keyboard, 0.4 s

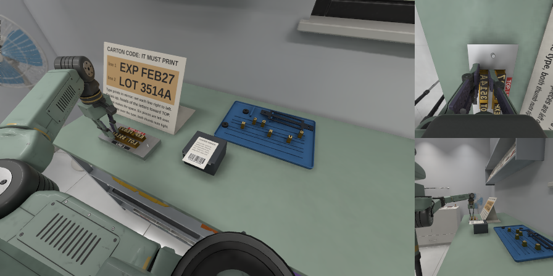R -374 451 464, 0 100 0, 45 0 89, 17. Base. Head 21 46. Camera 1319, 0 73 69, 100 0 0

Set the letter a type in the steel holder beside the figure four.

> z15
